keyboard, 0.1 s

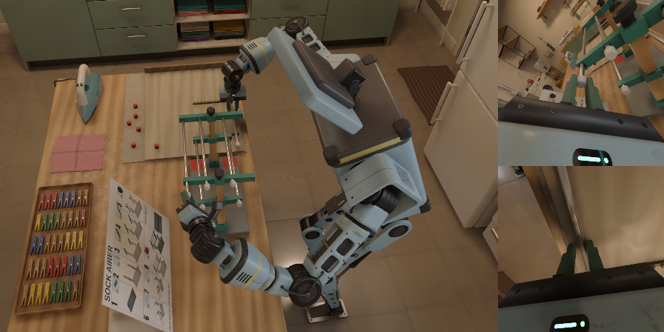R -47 1364 1497, 0 100 0, -99 0 -14, 22. L -165 1112 837, -35 17 92, 57 82 6, 17. Base. Camera 1384, 1 76 65, 100 -2 0

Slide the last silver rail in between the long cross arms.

R> x1 L> w3 x17
